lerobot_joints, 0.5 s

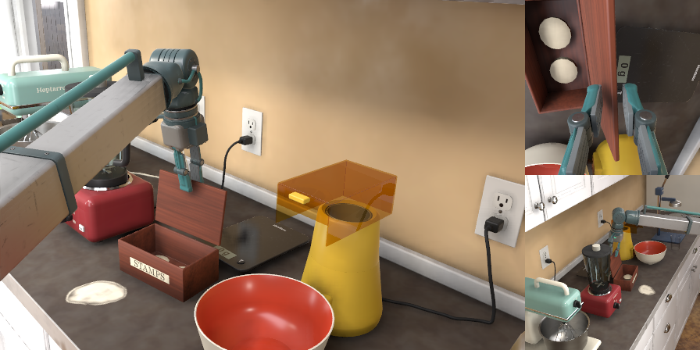R joints -29 102 250 250 -3 -93 -71, 908 465 185, 17 3 -99, 97 16 17, 20. Torso joints 631. Camera 340 -292 555, 67 66 -35, 71 -70 4
{"j1.pos": -29.3, "j2.pos": 102.2, "j3.pos": 250.4, "j4.pos": 250.4, "j5.pos": -3.5, "j6.pos": -92.9, "j7.pos": -70.5, "grip.pos": 21, "t1.pos": 630.6}

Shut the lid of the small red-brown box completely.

{"j1.pos": -30.2, "j2.pos": 102.5, "j3.pos": 231.1, "j4.pos": 231.1, "j5.pos": -5.2, "j6.pos": -88.6, "j7.pos": -69.7, "grip.pos": 21, "t1.pos": 630.5}
